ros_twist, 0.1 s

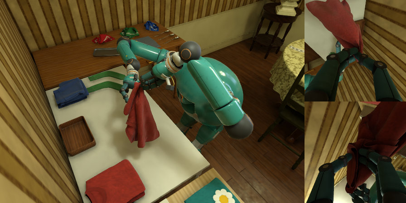R 524 39 328, 51 85 -13, -77 38 -52, 16, tips 0 -17 146, 12 17 147, -12 16 147. L 479 94 441, 48 -49 -73, 83 -1 56, 0, tips 0 6 145, 12 -2 146, -12 -5 147. Base. Camera 764 636 958, -36 -61 -71, -86 51 -1

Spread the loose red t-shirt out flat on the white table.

right_twist: {linear: {x: 0.000, y: 0.000, z: 0.000}, angular: {x: 0.00, y: 0.00, z: 0.00}}
right_gripper: {position: 0.006}
right_thumb: {thumb_x: 0.000, thumb_y: 0.015, thumb_z: 0.000}
right_index: {index_x: 0.000, index_y: -0.015, index_z: 0.001}
right_middle: {middle_x: 0.000, middle_y: -0.016, middle_z: -0.001}
left_twist: {linear: {x: 0.000, y: 0.000, z: 0.000}, angular: {x: 0.00, y: 0.00, z: 0.00}}
left_gripper: {position: 0.000}
left_thumb: {thumb_x: 0.000, thumb_y: 0.000, thumb_z: 0.000}
left_index: {index_x: 0.000, index_y: 0.000, index_z: 0.000}
left_middle: {middle_x: 0.000, middle_y: 0.000, middle_z: 0.000}
cmd_vel: {linear: {x: 0.000, y: 0.000}, angular: {z: 0.00}}
